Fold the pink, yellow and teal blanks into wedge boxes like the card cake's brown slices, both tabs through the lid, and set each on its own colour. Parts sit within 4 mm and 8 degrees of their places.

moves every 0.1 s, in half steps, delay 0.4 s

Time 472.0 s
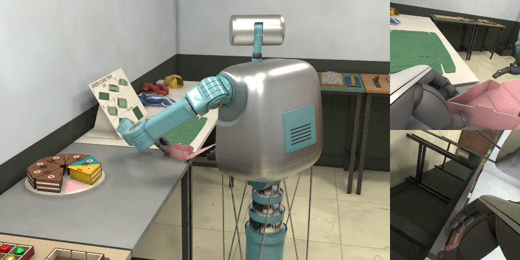C519 R516703760408531523476501403043t515516625i521573625m504574625e626664803 L469696759571567478476493403022t515474624i521436625m504438624e449651680

R497500493t500501500i500502500m499500500
Rt500500501m500501500
Rt500497501
R500498500493500499500
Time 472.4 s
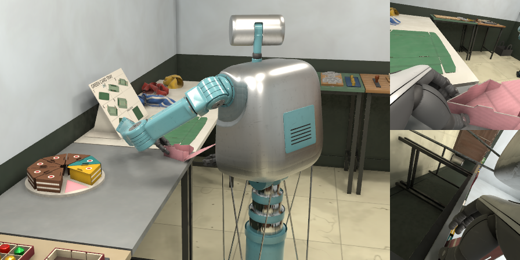C519 R511704745406529515484500401036t515520624i521570625m504571625e618670800 L469696758571567478476493403022t515474624i521436625m504438624e449652680

R498492501480504494500
R496486502468508488500
R496482500461512484500
R494482501455514482500
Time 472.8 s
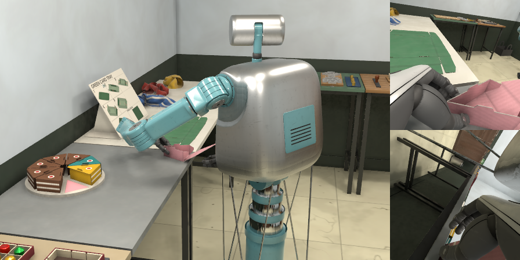C519 R511704744406529515485500401034t515522625i521571625m504571625e617670800 L469696758571567478476493403022t515474624i521436625m504438624e449652680

R494482501455512482500
R493480503455512482500
R493480503453512483500
R494482502454514485500
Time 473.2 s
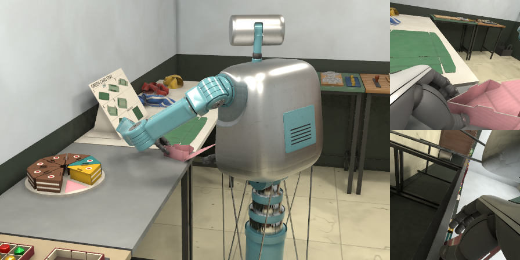C519 R510701744409540513479481404034t515523624i521571625m504571625e618670799 L469696759571567478476493403022t515474624i521436625m504438624e449652680

R494484502456514484500
R494482502455512482500
R493482503455512482500
R493482503455512482500
